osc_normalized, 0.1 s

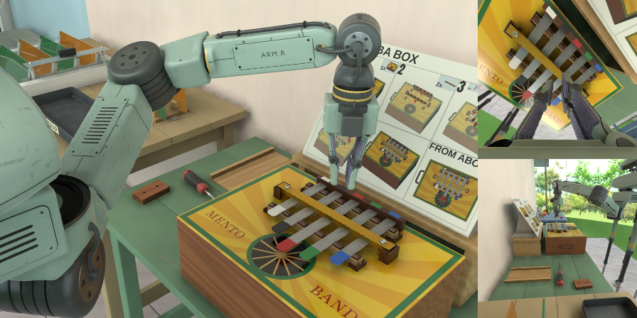R 727 -76 280, 0 0 -100, 69 -72 0, 15. Base. Camera 105 -510 737, 57 66 -50, 75 -66 0

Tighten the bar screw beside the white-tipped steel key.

[0.000, 0.071, 0.002, -0.002, -0.003, 0.258, 0.75, 0.000, 0.000, 0.000]
